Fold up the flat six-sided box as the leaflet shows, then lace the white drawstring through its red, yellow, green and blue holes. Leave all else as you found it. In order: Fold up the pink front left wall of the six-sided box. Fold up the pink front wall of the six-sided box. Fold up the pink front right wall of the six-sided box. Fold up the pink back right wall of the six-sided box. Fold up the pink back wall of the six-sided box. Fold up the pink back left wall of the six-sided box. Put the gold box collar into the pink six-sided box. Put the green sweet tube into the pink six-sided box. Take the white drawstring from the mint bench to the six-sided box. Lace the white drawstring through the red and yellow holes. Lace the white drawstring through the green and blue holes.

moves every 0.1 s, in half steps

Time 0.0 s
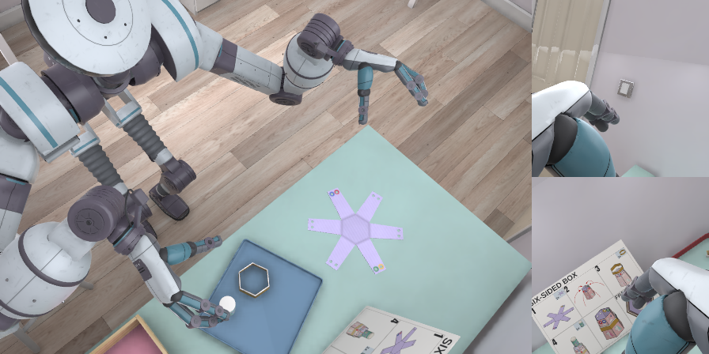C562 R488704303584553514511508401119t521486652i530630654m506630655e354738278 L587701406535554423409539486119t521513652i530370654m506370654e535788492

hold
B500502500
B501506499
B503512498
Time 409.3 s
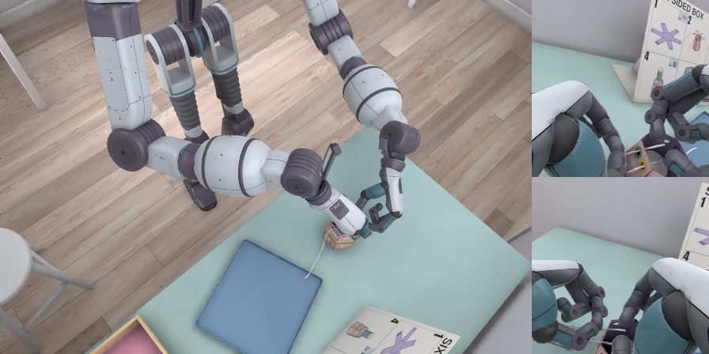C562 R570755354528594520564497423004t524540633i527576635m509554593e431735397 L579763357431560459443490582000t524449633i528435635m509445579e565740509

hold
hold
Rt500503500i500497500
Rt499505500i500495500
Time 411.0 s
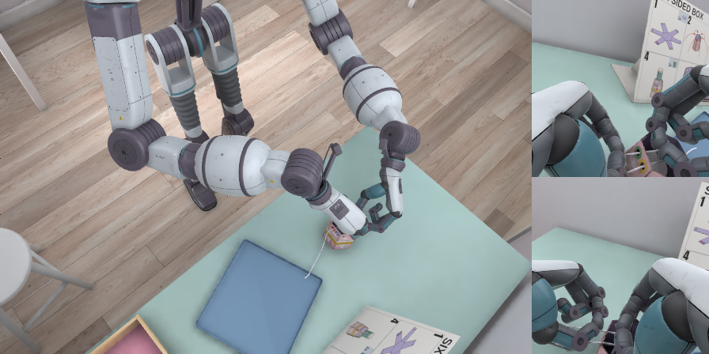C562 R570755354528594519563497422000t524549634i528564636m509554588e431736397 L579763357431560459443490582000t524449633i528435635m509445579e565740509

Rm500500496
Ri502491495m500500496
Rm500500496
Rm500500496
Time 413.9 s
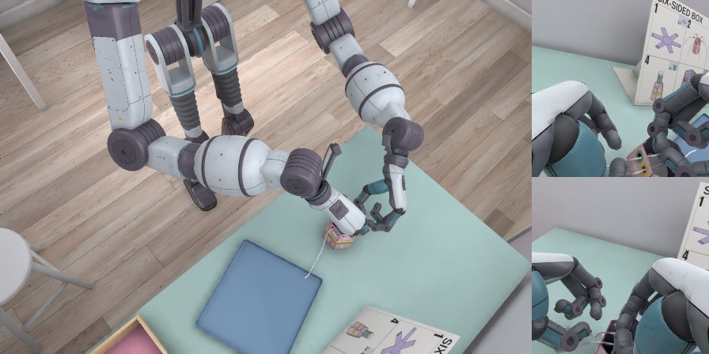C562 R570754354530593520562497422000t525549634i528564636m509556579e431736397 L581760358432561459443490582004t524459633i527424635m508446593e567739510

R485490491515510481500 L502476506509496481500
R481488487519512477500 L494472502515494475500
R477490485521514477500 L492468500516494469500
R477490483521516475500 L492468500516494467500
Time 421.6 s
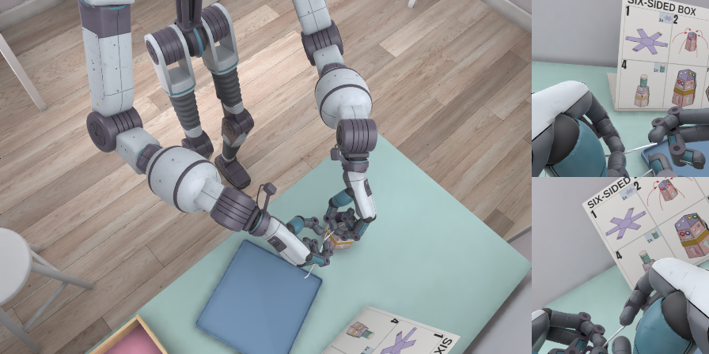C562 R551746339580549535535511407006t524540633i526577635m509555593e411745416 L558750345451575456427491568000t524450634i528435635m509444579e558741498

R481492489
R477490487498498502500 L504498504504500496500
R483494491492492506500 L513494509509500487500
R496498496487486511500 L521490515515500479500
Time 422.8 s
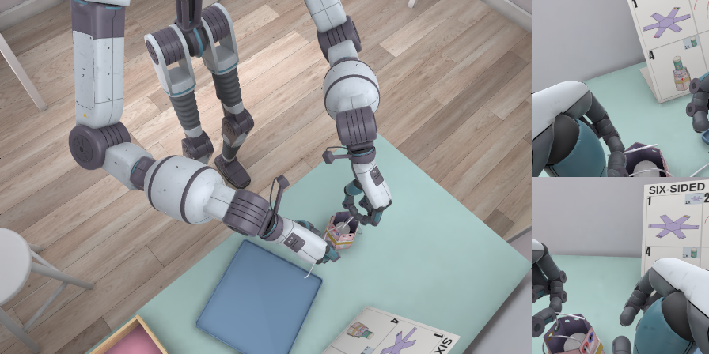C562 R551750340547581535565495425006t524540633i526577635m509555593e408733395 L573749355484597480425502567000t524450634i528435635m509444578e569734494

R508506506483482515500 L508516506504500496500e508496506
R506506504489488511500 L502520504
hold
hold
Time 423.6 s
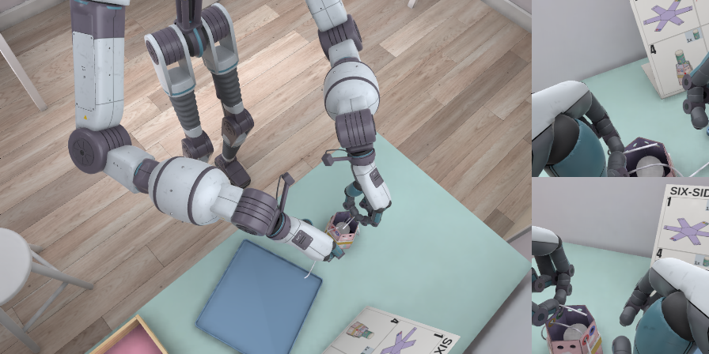C562 R551751340539586533572494431006t524540633i526577635m509555593e410730390 L574751356485597481425502567000t524450634i528435635m509444578e570734495

R500504500515500487500
R500508500519500483500
R502510500523500481500 L500500500502500498500
R502510500525500478500 L500500498506502492500
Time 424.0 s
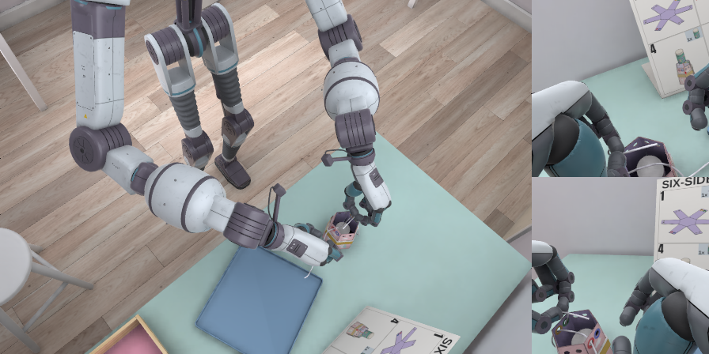C562 R552752341549575545571495430006t524540633i526577635m509555593e409732393 L574752356486597482425502567000t524450634i528435635m509444578e570733495

R502510500525500476500 L498498498511502485500
R500512498525502476500 L498498498515504481500
R500512500525502478500 L496500498519504477500
R502510500523500479500 L496498496521504475500
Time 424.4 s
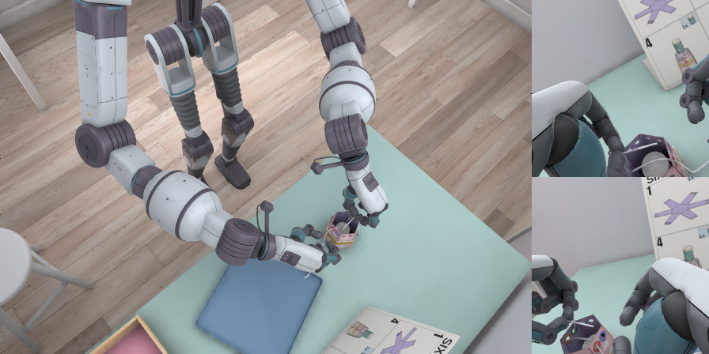C562 R553754341560556557570496429006t524540633i526577635m509555593e411735398 L574752356501600494428505569000t524450634i528435635m509444578e572731490

R502508500521500479500 L496498496519504475500
R502510502519500483500 L498500498517504479500
R502510502517500487500 L498502500513504485500
R502504500510500491500 L498498498508502492500
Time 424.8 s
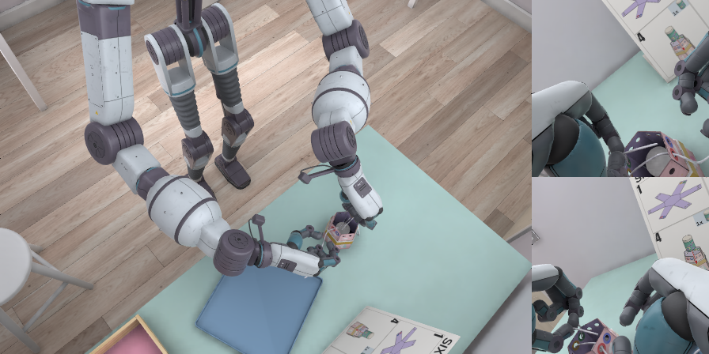C562 R553755342566541563570498429006t524540633i526577635m509555593e415739402 L574751356515599504431507572000t524450634i528435635m509444578e572728483

L500500500
hold
hold
L498502498
L496504496
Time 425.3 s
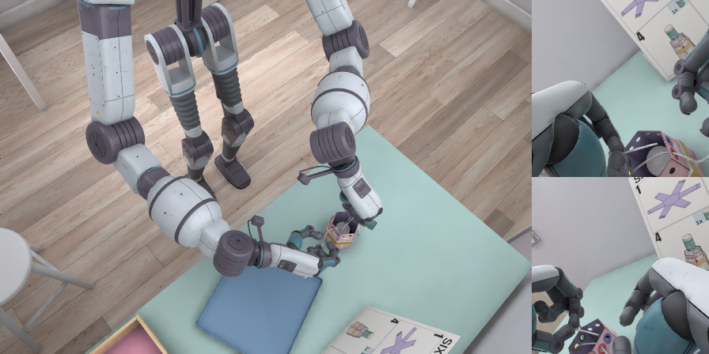C562 R553755342566540563570497429006t524540633i526577635m509555593e415739403 L574751356515599505430507572000t524450634i528435635m509444578e572727483

L494504494
L492504494
L492504496
L492504496
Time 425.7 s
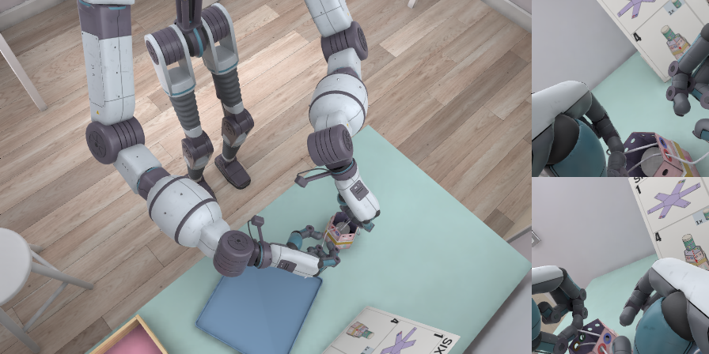C562 R553755342566540563570497429006t524540633i526577635m509555593e415739403 L572752355515599505430507572000t524450634i528435635m509444578e571728482

L494504496
L494504494e502496496
L496504496
L496502496
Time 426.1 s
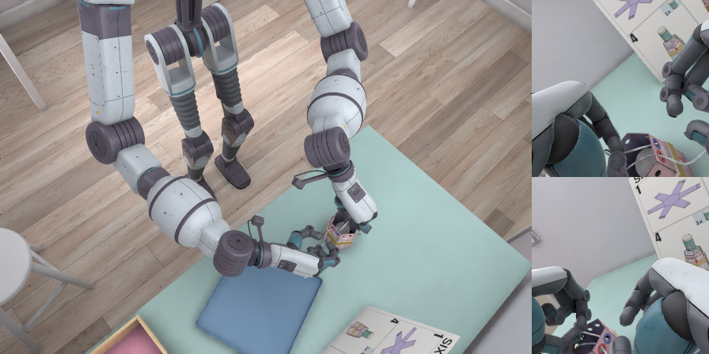C562 R553755342566540563570497429006t524540633i526577635m509555593e415739403 L571753354515599505430507571000t524450634i528435635m509444578e571727481

L494502496
L496500496
L498500498
hold
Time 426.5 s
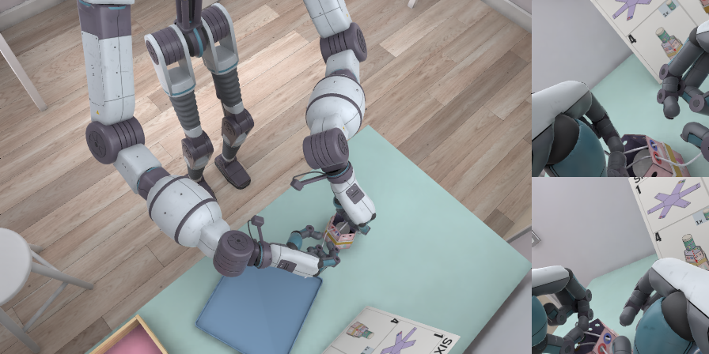C562 R553755342566540563570497429006t524540633i526577635m509555593e415739403 L570753353515599505430507572000t524450634i528435635m509444578e570727480

hold
hold
R500504502504506502500
R502510502508514502500t500501500i500499500 L498500498500504500500
R504516502510518503500t500502499i500498499m500500499 L494500496500508500500
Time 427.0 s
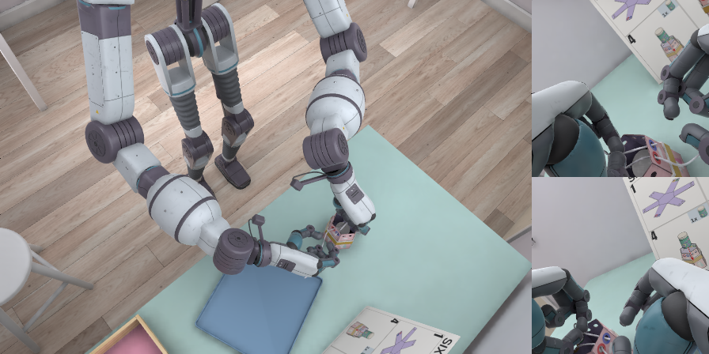C562 R554756342569539561566500425006t524540633i526577635m509555593e414740404 L570754353515599504431507572000t524450634i528435635m509444578e570727480

R504516504512518503500t500501500i500499500m499500500 L492500494500510500500
R504514504510518503500 L490500495498510500500
R504512502508514502500 L490500495500512500500
R502506502504508502500 L490500495500512500500
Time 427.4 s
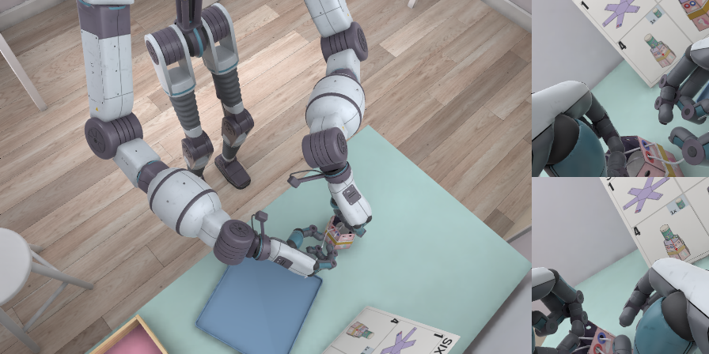C562 R555759342575536555557507418004t524541633i526576635m508555593e413742408 L568754352516599503437507577000t524450634i528435635m509444578e571727481

L490500493500512500500
L492502494500508500500
L496500496498504500500
hold
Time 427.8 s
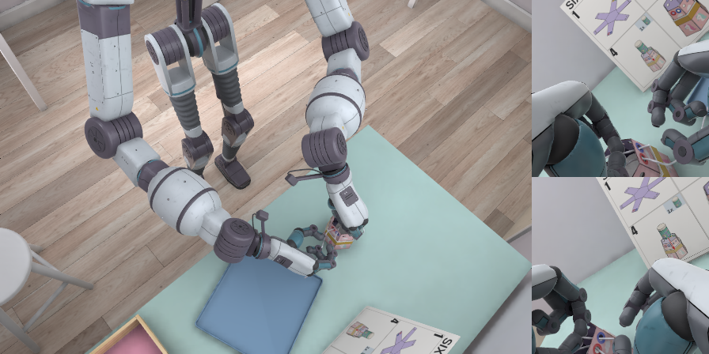C562 R555759342575536555556508417004t524541633i526576635m508555593e412742409 L566754351516599502442508581000t524450634i528435635m509444578e572727481

hold
hold
hold
R502506502506494492500 L500500500502500498500
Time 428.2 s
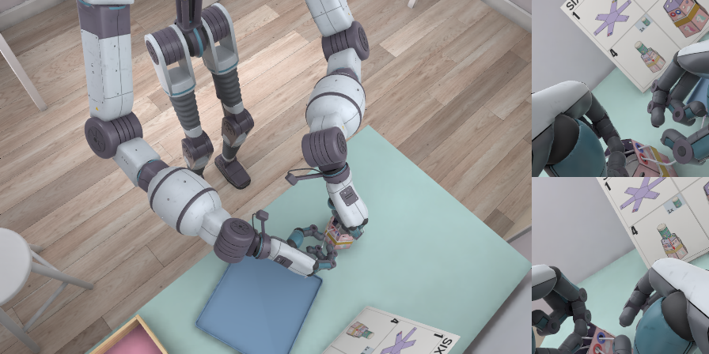C562 R555759342575536555556508418004t524541633i526576635m508555593e412742409 L566754351516599502442508581000t524450634i528435635m509444578e572727481

R506510504513488485500 L500500500506500494500
R506512506515486483500 L500500498507500488500
R506508504513488485500 L500500496509500481500
R502506502508492492500 L498502498511498477500
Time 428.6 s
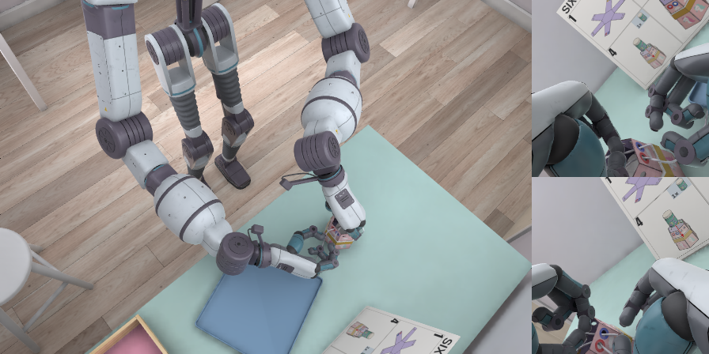C562 R556761343573522565564509424004t524541633i526576635m508555593e419743409 L567754351526596507443509582000t524450634i528435635m509444578e571726478

L498500498511498479500
L498498498509498483500
L498500500507500490500
hold
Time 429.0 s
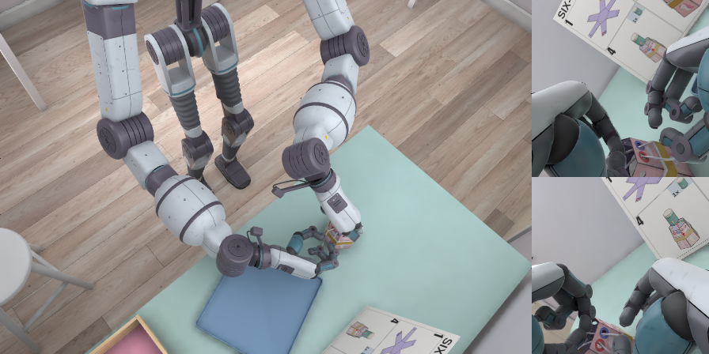C562 R556761343573521565565509425004t524541633i526576635m508555593e420743409 L567753351536592513443511582000t524450634i528435635m509444578e570724474

hold
hold
hold
R504502504
R508504506
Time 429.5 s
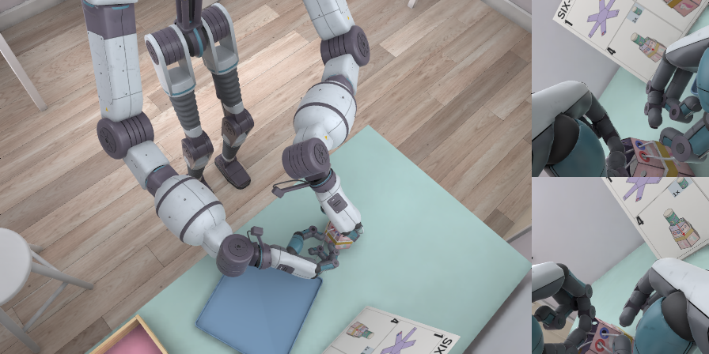C562 R556761344573521565565509425004t524541633i526576635m508555593e420743409 L567753351536592513443511582000t524450634i528435635m509444578e570724473

R510504507
R510502505
R508504508
R508504508
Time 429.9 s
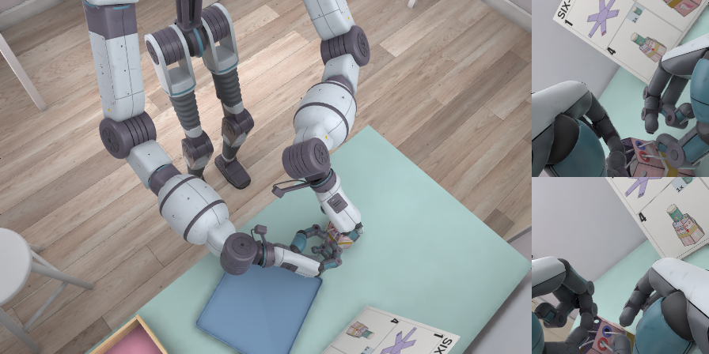C562 R558761345573521565565509425004t524541633i526576635m508555593e421743410 L567753351536592513443511582000t524450634i528435635m509444578e570724473

R508504508
R508502506
hold
R502502500
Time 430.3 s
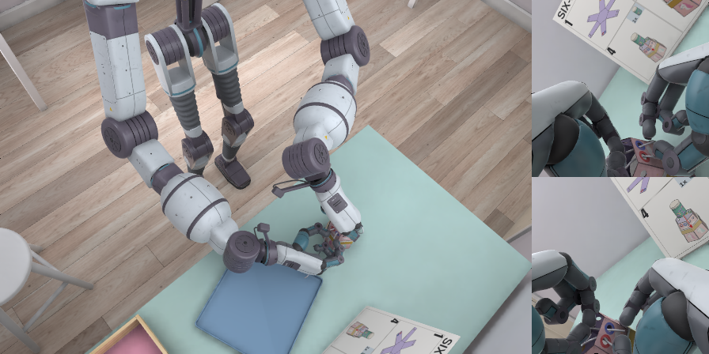C562 R560762346573521565565509425004t524541633i526576635m508555593e422743411 L567753351536592513443511582000t524450634i528435635m509444578e570724473

hold
hold
Rt500501500i500498500
Rt500504500i501495500
R500498500
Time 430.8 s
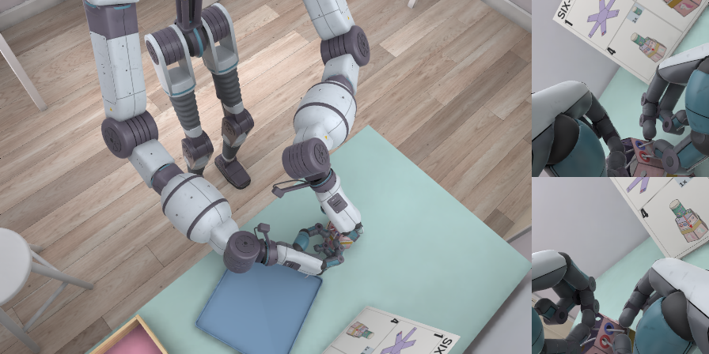C562 R560762346573521565565509425001t524543633i527573635m508555593e422743410 L567753351536592513443511582000t524450634i528435635m509444578e570724473

Rt500504500i501495500
Rt500503500i500495500
Rt500503500i500495500
Rt500504500i500495500
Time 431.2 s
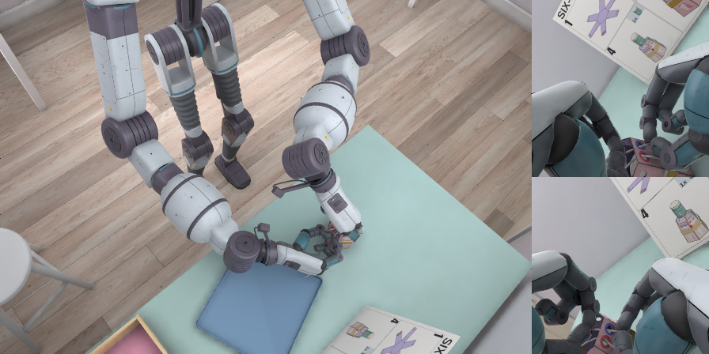C562 R560762346573521565565509425000t524547633i527567636m508555593e422743410 L567753351536592513443511582000t524450634i528435635m509444578e570724473

Rt500504500
Rt500504500i501495499
Rt500504500
Rt500505500
Rt500505499
Rt500506499
Rt501504497i501495497m500500499
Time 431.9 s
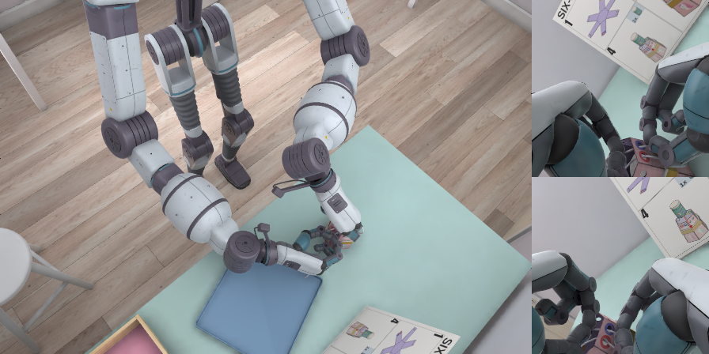C562 R560762346573521565565509425000t524551635i528565637m508555593e422743410 L567753351536592513443511582000t524450634i528435635m509444578e570724473

Rt501508495i501492495m501499496
Rt502510493i502489493
Rm500500496
R498502500m500500496
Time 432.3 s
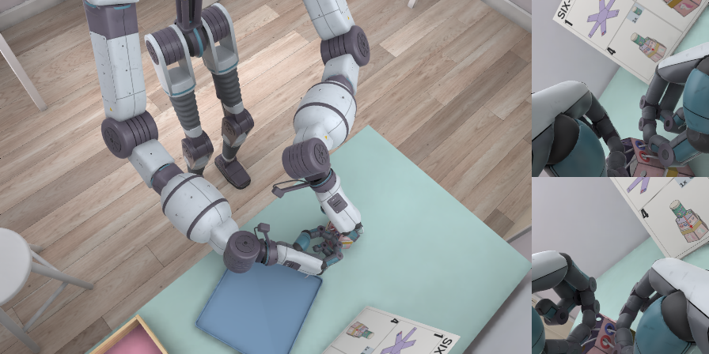C562 R560762346573521565565509425000t524551634i529565636m509554588e422743410 L567753351536592513443511582000t524450634i528435635m509444578e570724473

R498502498m500500496
R498502498m500500496
R500500500m500500496
Rm500500496
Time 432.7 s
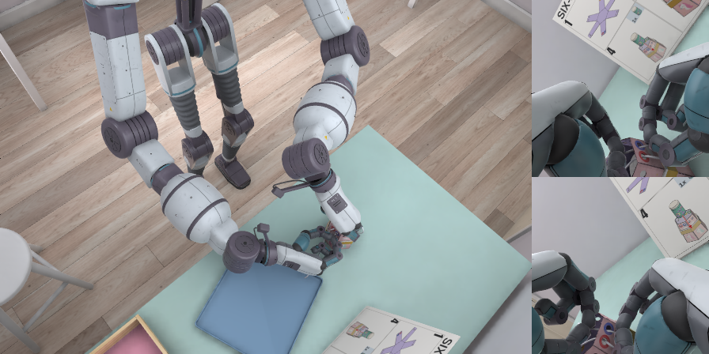C562 R560762346573521565565509425000t524550634i529565636m509554583e422743410 L567753351536592513443511582000t524450634i528435635m509444578e570724473

Rm500500496
Rm500501497
hold
Rm500501499
Rm500501499
Lt501497498i501502498m500501504
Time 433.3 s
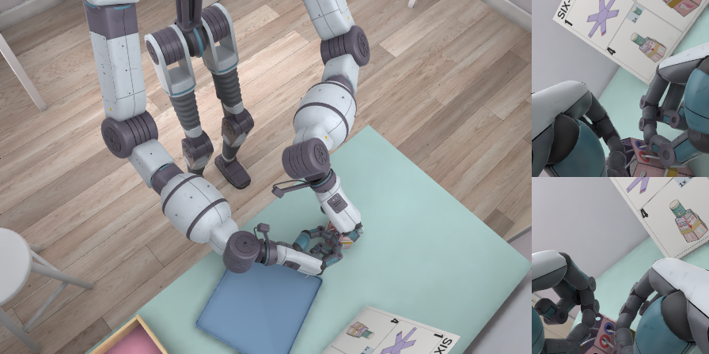C562 R560762346573521565565509425000t525550634i529565636m509556579e422743410 L567753351536592513443511582000t524450634i528435635m509444579e570724473

Lt500503499i499495499m500502509
Lt500506500i499492500m500501509
Lt500507500i499492500m500500508
Lm500499505
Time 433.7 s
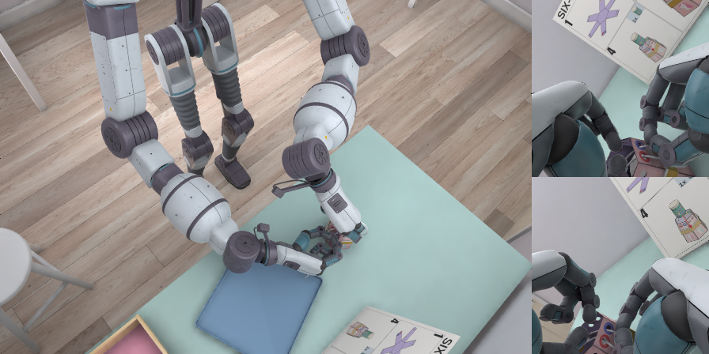C562 R560762346573521565565509425000t524550634i529565636m509556578e422743410 L567753351536592513443511582000t524456633i527427635m509446589e570724473

Lt500502500i500499500
Lm500500503
L500496500498500502500t500501500i500499500
L502484502494498506500
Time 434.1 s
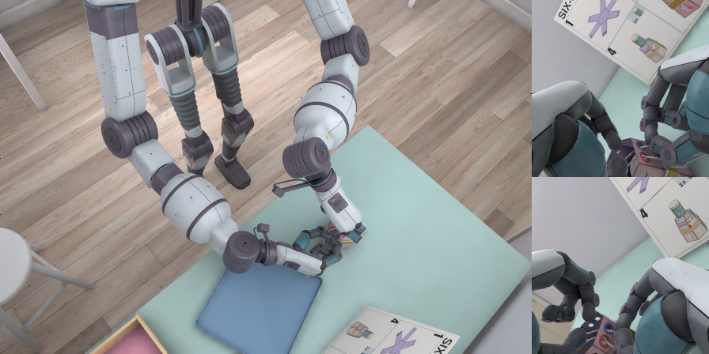C562 R560762346573521565565509425000t524550634i529565636m509556578e422743410 L567753351536593513443511582001t524457633i527427635m509446593e570724474

R498498498498502500500 L508472508488494509500t500502500i499498500
R492498494494504506500 L515468515485492513500
R485498489491504511500 L519468523481492515500t500502500i500498500
R481496487487506513500 L528464532477490519500i500499500
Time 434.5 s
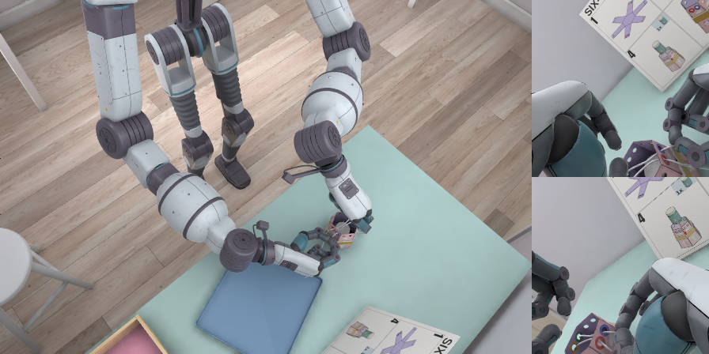C562 R558762344573528562563508423000t524551634i529565636m509556578e419743410 L570746354525597502437515577004t524459633i527424635m509446593e572726479

R481500485485506515500 L537464542473488522500i500499500
R479500483485506515500 L539466548471488524500t500501500e521518577
R477500481483506517500 L537468550471490524500t500502500i500498500e519516581
R471504478479506519500 L539472554473490522500e513518585
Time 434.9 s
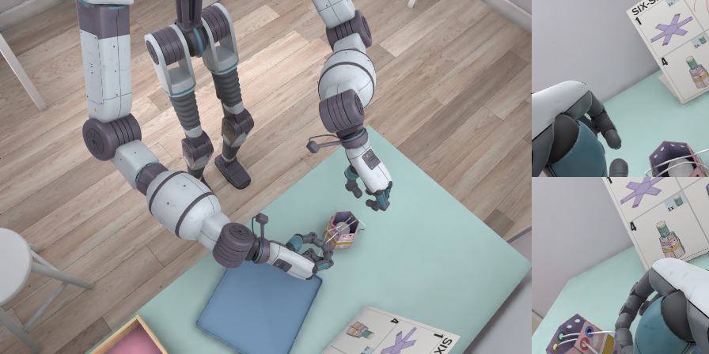C562 R553763340571544554558506419000t525551634i529565636m509556578e412741406 L577738364509598483429518568006t524460633i527423635m509446593e576730495

R468506474479506519500 L537480556475488522500t500502500e507518586
R468506472479508519500 L531488554479490519500i499499500
R468504472477508521500 L523490543483492513500
R468506476477506521500 L513496523490496507500i500499500
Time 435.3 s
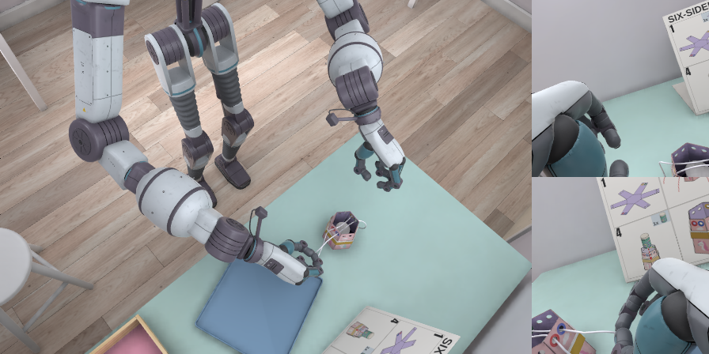C562 R546765334566563541553500415000t525551634i529565636m509556578e405738403 L583735373499595469422519560008t524462633i526422635m509446593e577733512

R470506476479506519500 L504500506
R475506477483506517500
R481504481487504513500 L500502498502500500500
R491502490492502508500
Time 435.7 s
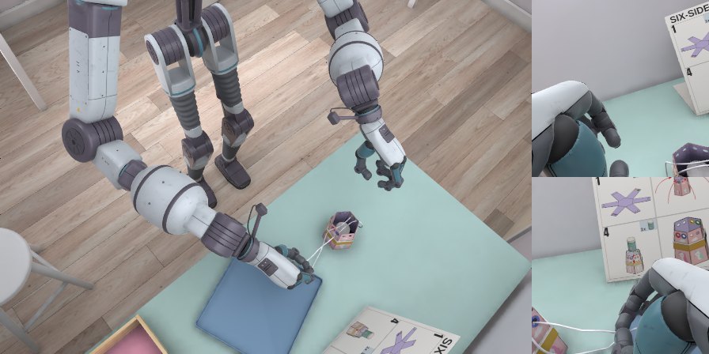C562 R540767329560574531550496413000t525551634i529565636m509556578e401736402 L583735373498595469422518560008t524462633i526421635m509446593e577733513

L500500500
hold
hold
hold
hold
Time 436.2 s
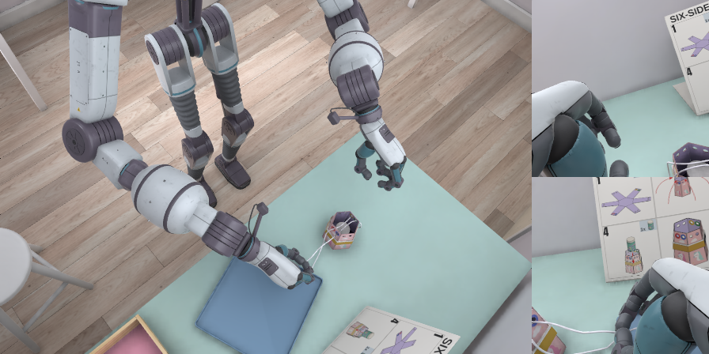C562 R540767329559574531550496413000t525551634i529565636m509556578e402736402 L583735373498595469422518560008t524462633i526421635m509446593e577733513

hold
R491504488494496506500
R485508477489494515500
R480510471487492521500
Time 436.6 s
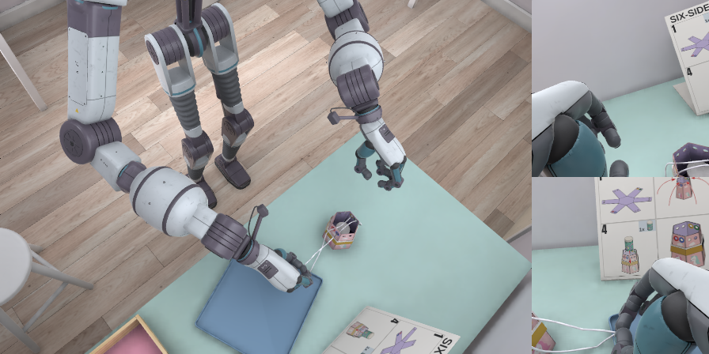C562 R538768326553580529553495415000t525551634i529565636m509556578e401735399 L583735373498595469422518560008t524462633i526421635m509446593e577733513

R480512473487492523500
R484512475487494519500
R491512483489494515500
R493516486
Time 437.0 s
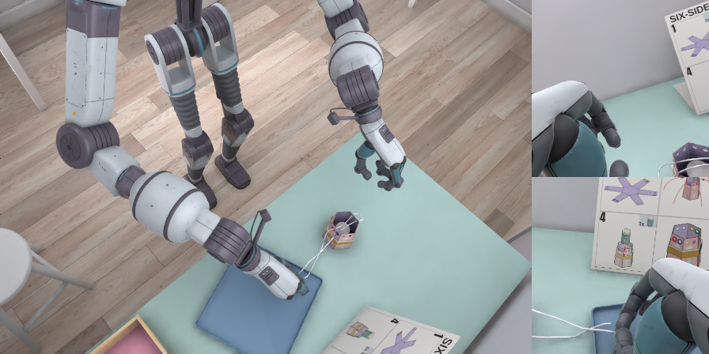C562 R535771321541588524557495418000t525551634i529565636m509556578e402731394 L583735373498595469422518560008t524462633i526421635m509446593e577733513

R495518488
R498522492
R500520496
R500512498
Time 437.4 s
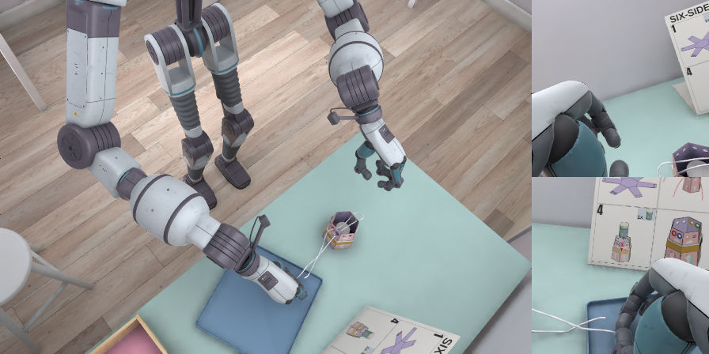C562 R534775320541588524557496418000t525551634i529565636m509556578e402731394 L583735373498595469422518560008t524462633i526421635m509446593e577733513

R500506500
hold
hold
Ri501490494
Rt500505496i500495496m500499503
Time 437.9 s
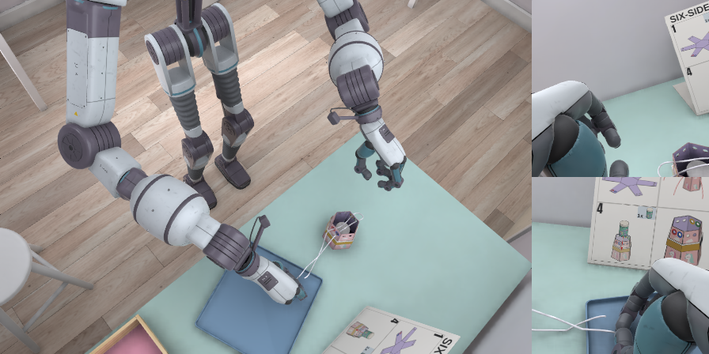C562 R534776319541588524557495418000t524550634i528565636m509556578e403731394 L583735373498595469422518560008t524462633i526421635m509446593e577733513

Rt500496498i499505498m500498509
Rt500490501i499511500m500499508
Rt500489500i498512500
Ri499508501m500500503
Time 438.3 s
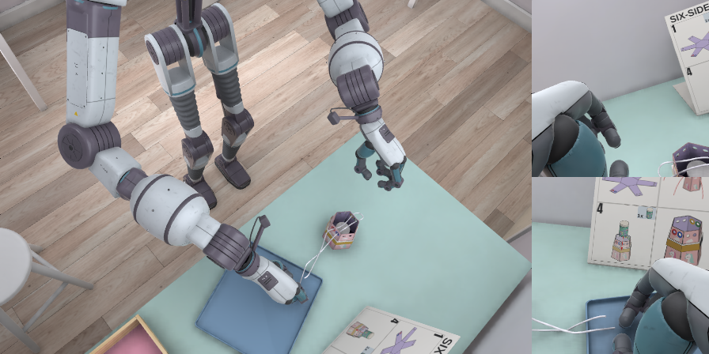C562 R534776320541588524557495418004t524541633i526576635m509555587e403731394 L583735373498595469422518560008t524462633i526421635m509446593e577733513

Rm500500506
hold
R498498498
R494482496i500501500
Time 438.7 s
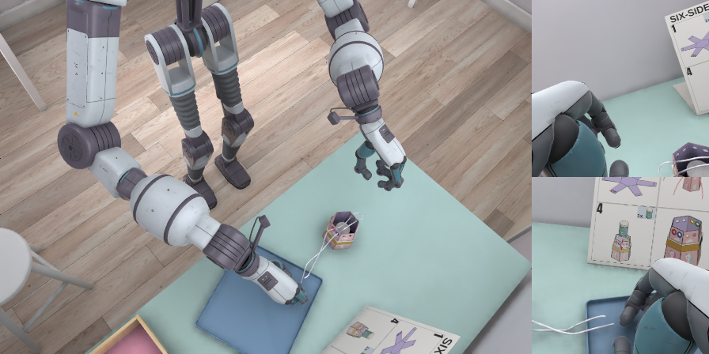C562 R534775319541588524557495418007t524539633i526577635m509554592e402731394 L583735373498595469422518560008t524462633i526421635m509446593e577733513

R488466493t500499500
R486456493
R486452497498500500500t500499500i499501500
R486438507494504500500
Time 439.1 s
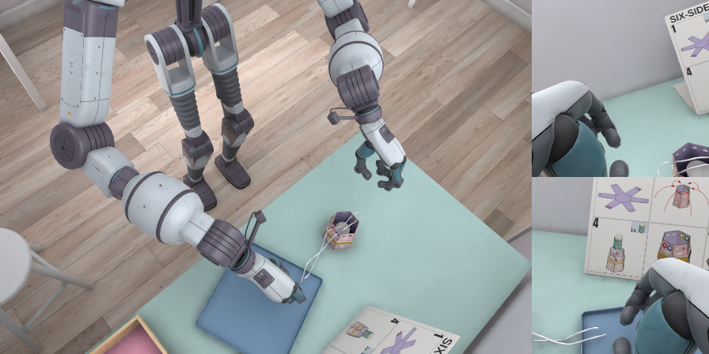C562 R531765318541588522557494418008t524538633i526578635m509554593e399729392 L583735373498595469422518560008t524462633i526421635m509446593e577733513

R485424517492506500500t500498501i500502500
R483414525490506501500
R483412525490506499500
R485412525490506499500t500499500
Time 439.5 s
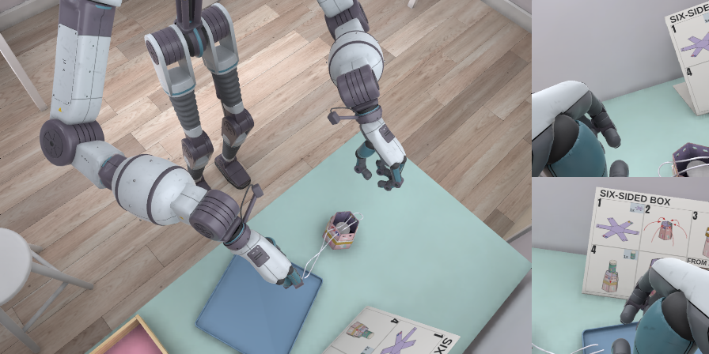C562 R527747323543590513552488416010t524537634i526580635m509554593e393728393 L583735373498595469422518560008t524462633i526421635m509446593e577733513

R485416523492506498500
R487422521492506498500
R491436517492504500500
R495462510
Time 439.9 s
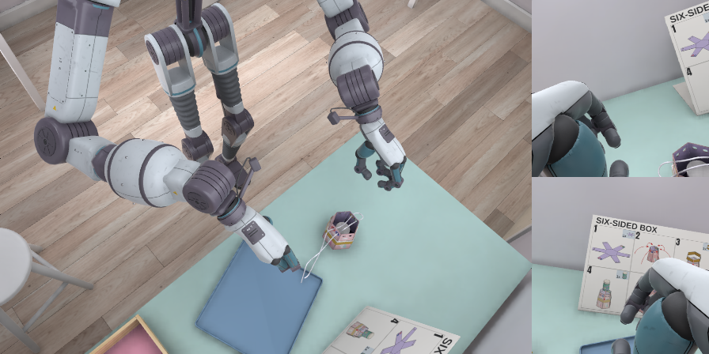C562 R525732327544590506549482415011t524536633i526580635m509554593e390727393 L583735373498595469422518560008t524462633i526421635m509446593e577733513

hold
R500500500
hold
hold
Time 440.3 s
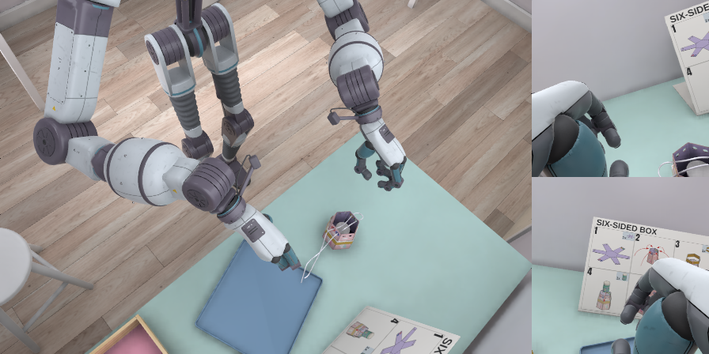C562 R525731327543590506549482415011t524536633i526580635m509554593e390727393 L583735373498595469422518560008t524462633i526421635m509446593e577733513

hold
hold
hold
hold
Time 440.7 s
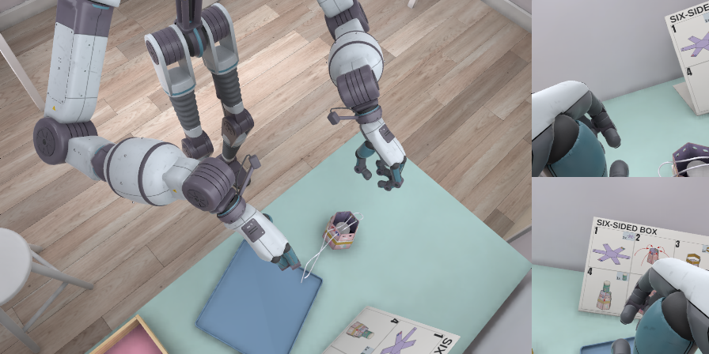C562 R525731327543590506549482415011t524536633i526580635m509554593e390727393 L583735373498595469422518560008t524462633i526421635m509446593e577733513

hold
hold
hold
hold
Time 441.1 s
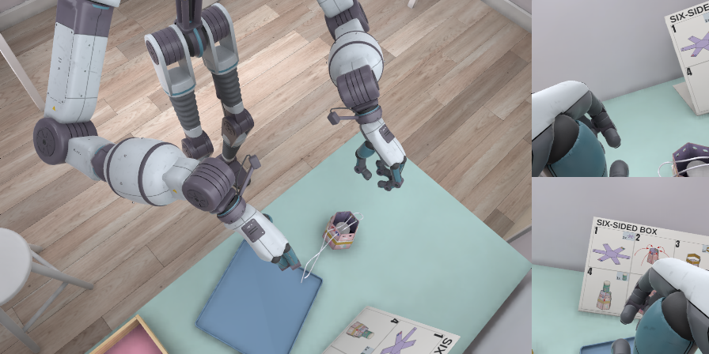C562 R525731327543590506549482415011t524536633i526580635m509554593e390727393 L583735373498595469422518560008t524462633i526421635m509446593e577733513

done
